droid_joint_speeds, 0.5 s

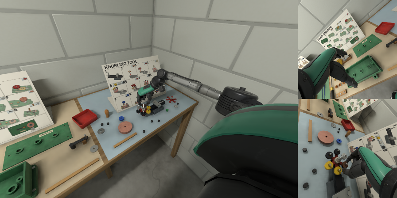R joints 52 64 -50 77 103 -63 -53, 531 -369 918, 0 0 -100, 60 80 0, 10, tips 15 30 124, 15 64 125, 6 44 66, -10 41 59, -22 41 53. L joints 39 61 -14 130 58 -97 41, 439 264 1102, 0 0 -100, -100 0 0, 96, tips 15 12 123, 21 -106 124, 4 -106 125, -13 -107 122, -28 -104 102. Torso joints 299. Base. Head -38 34. Camera 101 -54 1368, 61 -50 -61, -61 -79 4

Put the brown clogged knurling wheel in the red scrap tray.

[0.06, 0.03, 0.03, 0.05, -0.01, -0.08, 0.07, 1.00, 0.000, 0.003, -0.001, 0.000, -0.002, -0.001, 0.000, 0.002, -0.004, 0.000, 0.003, -0.005, -0.001, 0.003, -0.003, 0.00, 0.00, 0.00, 0.00, 0.00, 0.00, 0.00, 0.00, 0.000, 0.000, 0.000, 0.000, 0.000, 0.000, 0.000, 0.000, 0.000, 0.000, 0.000, 0.000, 0.000, 0.000, 0.000, 0.000, 0.000, 0.000, 0.000, 0.00, 0.00]
